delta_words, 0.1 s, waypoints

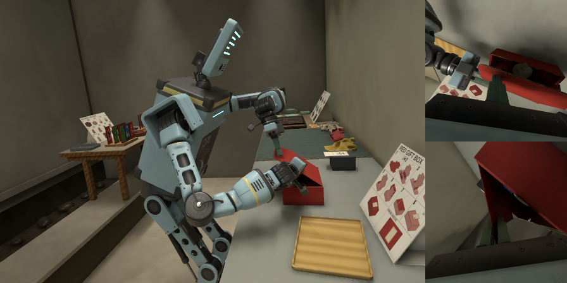R 311 413 1141, 52 25 82, -59 80 13, 8. L 241 344 1183, 17 92 -36, 30 30 91, 0. Base. Camera 546, -2 22 98, 99 11 0

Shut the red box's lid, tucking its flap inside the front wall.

R down 2 tipaway 0 close 2 L down 50 tipaway 0 B500500500
